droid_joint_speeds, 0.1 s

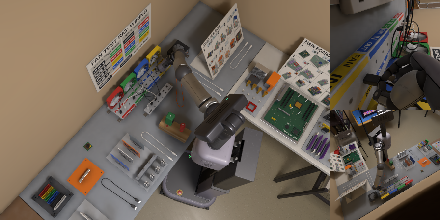R joints 90 37 -38 56 -78 81 -3, 468 -497 854, 57 -15 -81, 33 94 6, 0, tips 14 30 89, 16 45 90, 5 37 54, -8 35 48. Torso joints 826. Base. Camera 221 376 2443, 7 -36 -93, -95 -30 5

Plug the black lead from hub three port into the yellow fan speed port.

[0.33, -0.16, -0.23, 0.40, -0.04, -0.06, -0.15, 1.00, 0.000, -0.045, 0.014, -0.010, 0.056, 0.014, 0.000, 0.000, 0.029, 0.000, -0.004, 0.019, 0.000, 0.000, 0.000, 0.00]
